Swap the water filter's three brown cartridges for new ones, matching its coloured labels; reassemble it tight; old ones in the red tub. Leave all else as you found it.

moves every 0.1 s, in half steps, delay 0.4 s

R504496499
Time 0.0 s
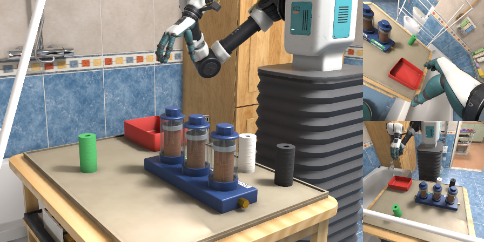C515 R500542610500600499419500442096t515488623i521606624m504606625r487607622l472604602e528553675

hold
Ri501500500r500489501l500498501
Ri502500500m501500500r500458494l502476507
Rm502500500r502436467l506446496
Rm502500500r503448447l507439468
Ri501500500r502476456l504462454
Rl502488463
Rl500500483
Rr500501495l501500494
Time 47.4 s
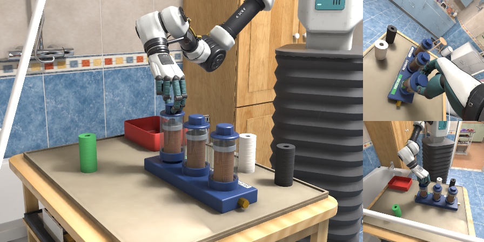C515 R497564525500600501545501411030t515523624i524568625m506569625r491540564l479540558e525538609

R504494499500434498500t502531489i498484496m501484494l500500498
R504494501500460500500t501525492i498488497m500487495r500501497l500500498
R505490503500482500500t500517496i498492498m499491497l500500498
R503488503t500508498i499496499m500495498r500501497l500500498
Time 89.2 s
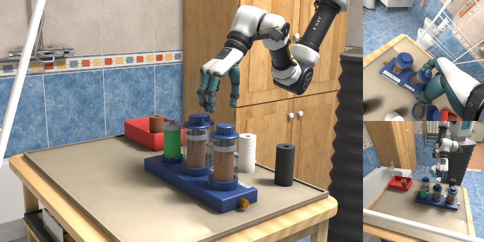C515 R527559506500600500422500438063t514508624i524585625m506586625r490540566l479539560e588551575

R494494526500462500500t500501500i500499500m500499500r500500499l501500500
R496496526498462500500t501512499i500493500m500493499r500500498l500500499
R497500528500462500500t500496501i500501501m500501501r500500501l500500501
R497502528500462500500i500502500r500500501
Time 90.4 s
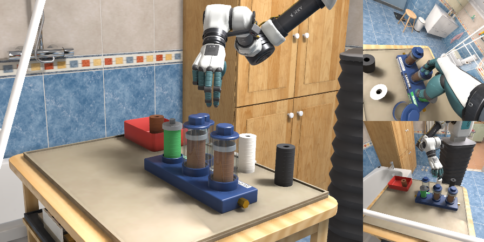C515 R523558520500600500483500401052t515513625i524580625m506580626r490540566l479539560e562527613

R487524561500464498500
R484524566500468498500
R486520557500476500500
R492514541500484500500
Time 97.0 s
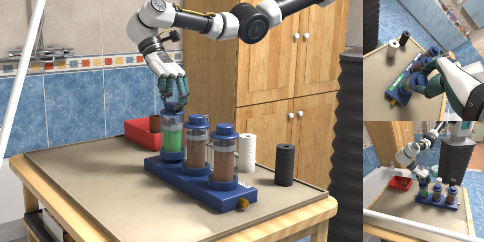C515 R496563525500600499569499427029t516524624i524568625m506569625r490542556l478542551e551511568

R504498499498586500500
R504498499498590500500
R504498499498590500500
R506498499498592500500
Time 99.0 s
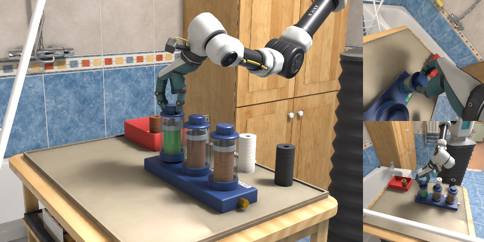C515 R496564525500600501439499579029t514524624i524568625m507569625r490542556l478542551e574533553

R506498500498480500500t501490500i499511500m500509500r500499502l500499501
R506498500498460500500i499512500m500510499r500497503l500499503
R505496503498432500500t500495500i499508500m500506499r500499506l500499503
R503494503500406500500i500501500m500501500r500499504l501498506
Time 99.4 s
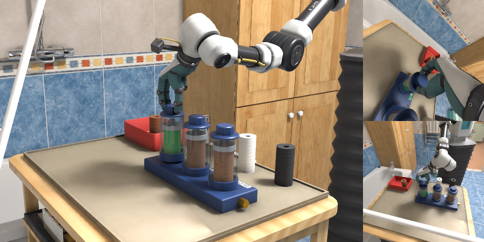C515 R496564525500600501448499585035t514522624i525571625m506572626r490542556l478542551e573530550

R503494503500388500500t500501500i500497500m500498500r500500503
R502494501500384500500t500501500r500500502l500500503
R502496501498380500500r500500502l500500502
R502496500498382500500r500500502
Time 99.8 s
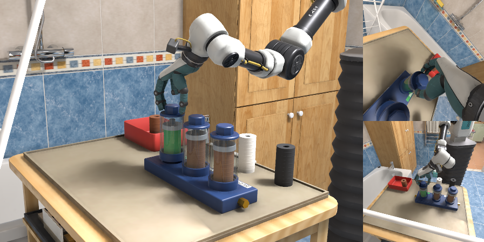C515 R496564524500600500416500555052t515514624i524581625m507581625r490540561l478540555e576539562

R504496499500382498500r500500502
R504496499500384498500r500500502l501500501
R504496499498388499500
R502494500498398499500
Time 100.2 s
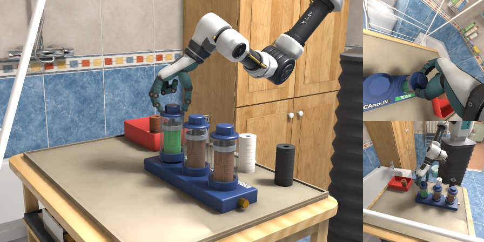C515 R496564525500600501401500486049t515515624i524578625m507579625r490540563l478539558e574543580

R500494500498406499500
R500494500498410499500
R498496500498410499500
R500496500500410498500t500508500i500495500m500492500
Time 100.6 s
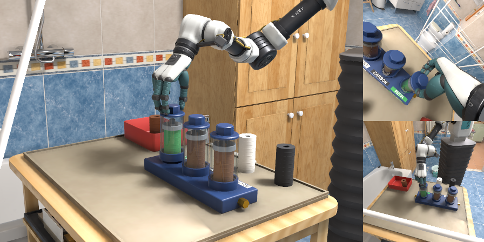C515 R497564525500600501440501420049t515515624i524578625m507579625r490540566l479539560e565534601

R502496500500412500500t500510500m500490500
R502496500500416500500t500505500m500495500
R504496499498420500500t500504500i500496500m500496500
R506494499500432500500t500498500i500496500m500501500
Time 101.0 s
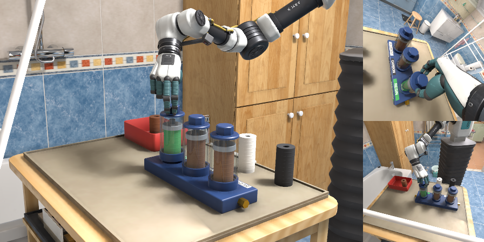C515 R496564525500600500499500400048t515515624i524578625m506579625r490540566l479539560e558526599

R506494500500448502500i500496500
R507494502500468502500t500514497i499495499m500494498r500500499l500500499
Rt502531490i499489497m499486495r500500497l500500497
R505496503t504543483i498484495m499481493
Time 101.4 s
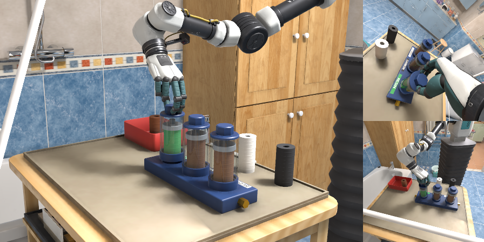C515 R496564525500600500557499418035t515521625i524572625m506571625r490540566l479539560e552516574

Rt503540484i498483495r500500497
Ri498482495m500482493r500500497l501501498
R506496499500512500500t503537485i498483495l501501498
R504496499500530500500t502532488i498486496m500485495r500500497l501501498
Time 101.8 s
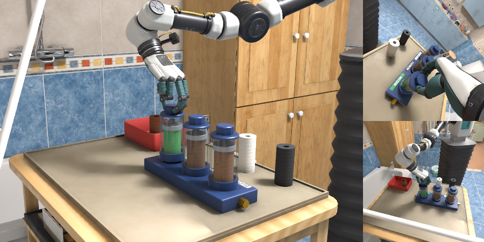C515 R496564525500600500568500427031t516523624i524570625m506569624r490540564l479539558e551510567

R504496501500544500500t501526492i498490498m499489497r500500497l500500498
R504496501500558502500t500518495i499494499m499492498l500500498
R504496501500572500500t500513497i499496499m499494498r500501498l500500498
R504496499500582500500t499508498i500498499m500496499r500501498l500501498
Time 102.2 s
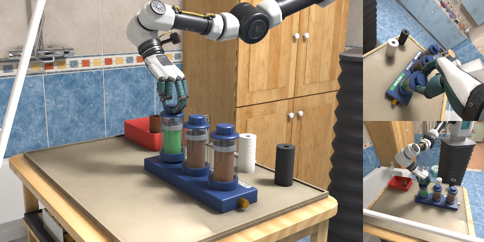C515 R496564525500600500564500423030t516524624i524569625m507569624r490540561l479540555e552511568

R504496499500588500500t500507499i500499500m500497500
R504496499498590500500t500512498i500497500m500495499r499502499
R504496499498592500500t502521495i499493499m500491497r499502500
R504498499498592500500t504530491i498488497m499486495
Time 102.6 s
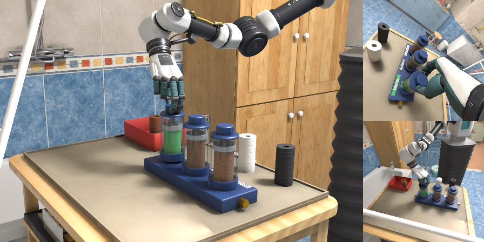C515 R496564525500600501527501404032t515523624i524570625m506569625r490540558l479540553e554522585

R503498497500592500500t504527491i498489497m499487495r500501500
R503498497500600500500t504524493m499487496r500501499
R501498498500608500500t503521494i499491498m500489496
R501498498500614500500t503519495i499492498m500489497l500501499
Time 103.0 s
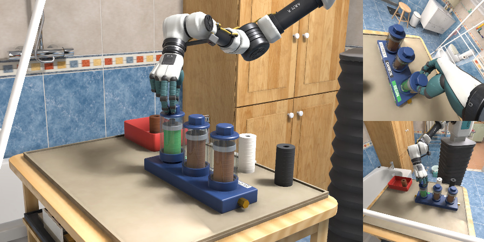C515 R496564525500600500458500409031t514524624i524570625m506570625r490542557l479541552e561529603

R502498500502618500500t503517496i499493499m500491498
R502498500502620500500t503515497i499495499m500492498
R502498500501620498500t503514497
R502498500501620498500t502511498i499496499m500494498
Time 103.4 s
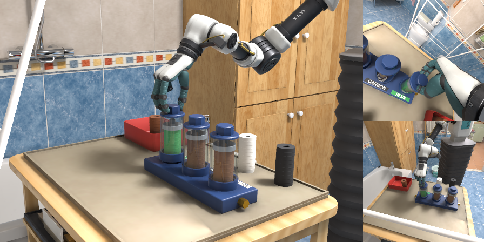C515 R496564525500600499409499459031t514524624i524569625m506570625r490543556l478541551e570540593

R504498499503620497500t502510498i499497499m500495498
R504498499504610499500t502509499i499498500l500499501
R504496499504588499500r500500501
R506496499502556500500t501504500i500499500m500498500
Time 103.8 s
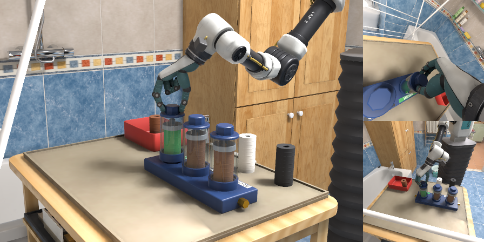C515 R496564525500600498408500539032t514523625i524569625m506569625r490543556l478542551e576542568

R506496499501522498500t501500500i501500500m500500501r500500499l500501499
R504496501500488498500t501497500i500502500m500502500r500500499
R504498501500458498500t501495500i500504500m500504500
R504498501500428500500t500492499i500508499m500508499r500499502l501499502
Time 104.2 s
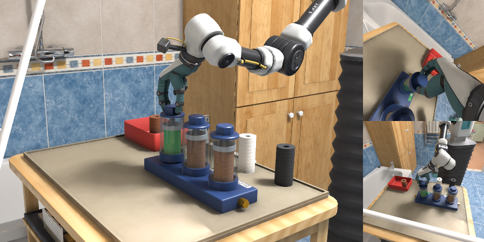C515 R496564525499600500445500583032t514522625i523570626m506570625r490543556l478541552e574533554

R504496501502402500500t500494500i500506500r500499504
R504496501500386500500t500497500m500504500r500497505l501499504
R504496501500380500500r500498506l501498506
R502496501500382500500r500500504
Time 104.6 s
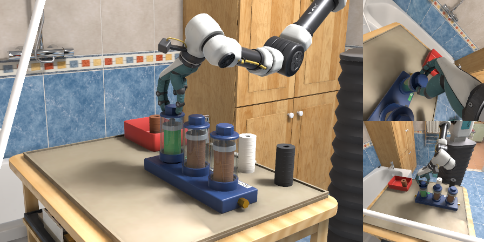C515 R496565525500600500428500570042t515518625i524574625m506575626r490543556l478542551e575536557

R502496500500380500500t501501500r500501504
R502496500498382499500r500500502l500500502
R504496499498384499500r500500502
R504494501498390499500l500500501
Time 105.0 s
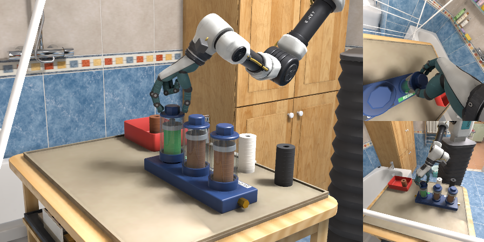C515 R496565525500600501400500497049t514514625i524578626m506579625r490540563l479539557e575543580

R502494500498400499500r500500501
R500494500498406499500
R500496500500408498500
R500496500500410500500
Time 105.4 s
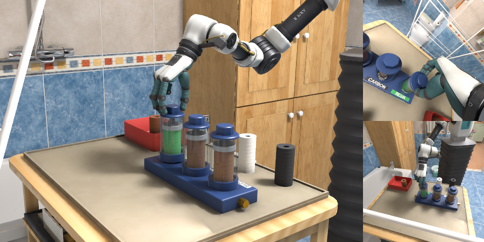C515 R497565525500600501433500426048t515515625i524578626m506579625r490541565l479539559e565534601

R500496500500410500500t500506500i500495500m500495500
R502496500500414498500
R502496500500416498500i500495500m500495500
R504496499498422500500t500505500i500494500m500495500
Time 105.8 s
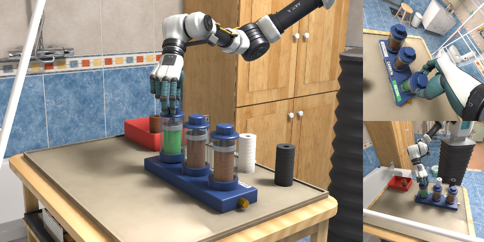C515 R496565525500600501491501400048t515515625i524578626m506579625r490541566l479539559e558526599

R504494499498434500500t500505499i500497499m500497499
R506494500500448500500t501523493i499489497m500490496r500500498l500500499
Rt503541483i497480493m499482492r500500497l501500497
R506494500500498502500t504549475i497475491m499478490
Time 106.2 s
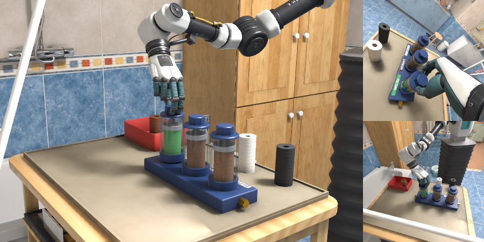C515 R496565525500600500546500411036t515521625i524572626m506573626r490541566l479539559e553519579

R504494501500528502500t504547476i497477492m499479491r500500497
R504494499500548502500t504545479m500480492r500500497l500500498
R504494499500566502500t503540482i498480494m500482493l500500498
R504494499500580502500t502532488i498484496m500486495r500500497l500500498
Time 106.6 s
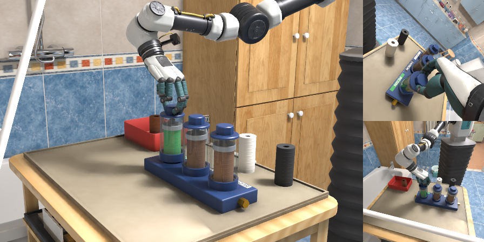C515 R496565525501600500565499424029t516524624i523569625m506569624r490540563l479539557e552512569

R504496499500588500500t501525492i499488498m500490497l501501498
R504496499498590500500t500517496i498493499m500494499r500501497l500501498
R504496499498590500500t499508498i499497499m500498500l500501498
R504496499500590500500t500505499i499499500m500499500r500501498l500501498
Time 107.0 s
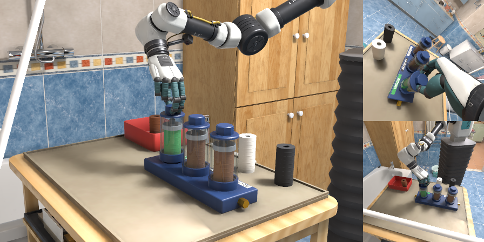C515 R496565525500600501535501406029t516525624i524569625m506569624r490540561l479539555e554521581

R503496497500590500500t501504499m500499500r499501499l500501499
R503496497500592500500t502506499m500497499r499501501l500500501
R502496500500602500500t502512498i499495499m500495499
R502498500500610500500t503520495i499491498m500491497
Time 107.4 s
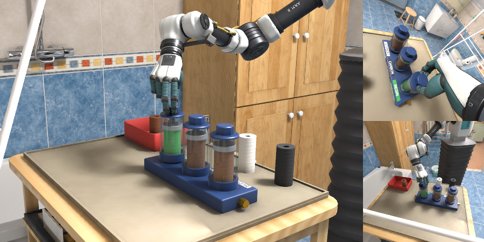C515 R496565525500600500474500403032t514523624i524570625m506570625r490541558l479541552e559527601

R502498500502616500500t504527492i498487497m500487496
R502498500502618500500t503524493i498488497m500488496r500501498l500501499
R502498500502618500500t503523493l500501498
R502498500502620500500t502520495i499490498m500490497
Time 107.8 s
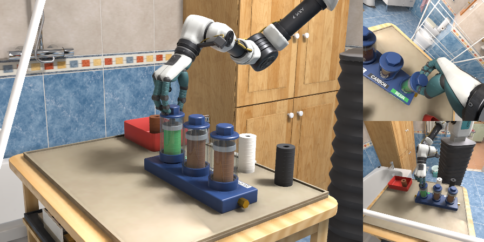C515 R497565525500600499414500448031t514524624i524570625m506570625r490542558l478541553e569539596

R502498501504622499500t502518496i499492498m500491498
R504498501503618497500t502516496i499493498m500492498
R504496501501602498500t502512497i499495498m499494498r500500499
R504496501502578500500t502507499i499497500m499496499
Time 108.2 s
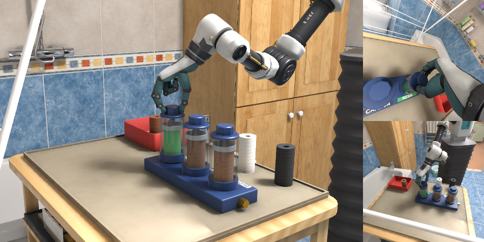C515 R496565525500600499401500517030t515524624i524569625m506570625r490543557l478542552e575544578

R506496500502546500500t502506499i499498500m500497499r500500501l501500501
Rt502510498i499496499m500495498l501499501
R504496501500504500500t502511498i499494499m500494498l501500501
Rt501511498m500493498r500500499
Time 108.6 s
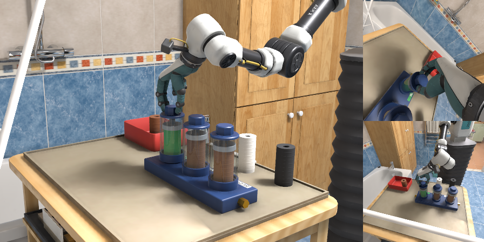C515 R496565525500600500439500579031t515523624i524569625m506570625r490543556l478542551e574535555

Rt501515497i499492499m500492498l500500499
R504496501500498500500t501510498i499495499m500495499r500500499
R504496501500496500500t500501500i500499500m500499500r500500501l500499500
R504496501500484500500t500498500i500502500m500502500r500500501l500500501
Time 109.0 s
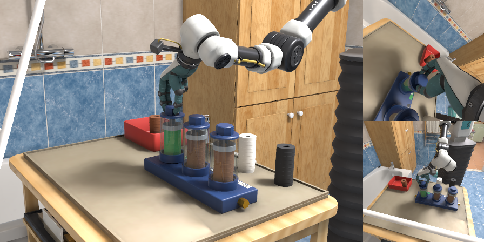C515 R496565525500600500451500587031t516523624i524570626m506570625r490543557l479542552e573530550

R504496501500460500500t500496500i500504500m500504500
R504498501498434500500t499492500i500508500m500508500r500500501l501500501
R503498503498408500500i500507500m500507500r500500503l500500503
R503496503500390500500m500504500r500500504l501498505
R502494501500382500500i500501500r500498505l500499504
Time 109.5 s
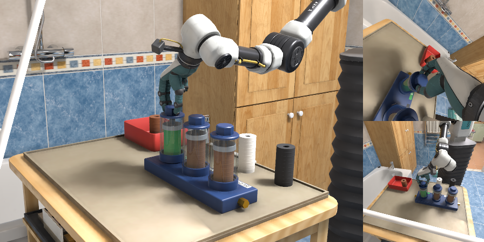C515 R496565525500600501447500585033t516523625i524571626m506571626r490543557l478541552e573531551

R502496500500380500500r500499503l500500503
R502496500498382500500r500500502l500500502
R502496500498382500500r500500502
R504494501498384500500t500501500
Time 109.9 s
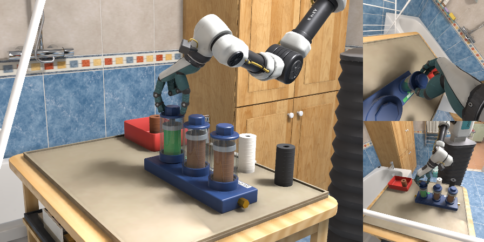C515 R497565525500600500405500532049t515515625i524579626m506579626r490542561l478540556e576543572

R504494499498388499500l501500501
R502494500498396499500r500499501
R500496500498406499500
R500496500500408500500r500499501l500499501
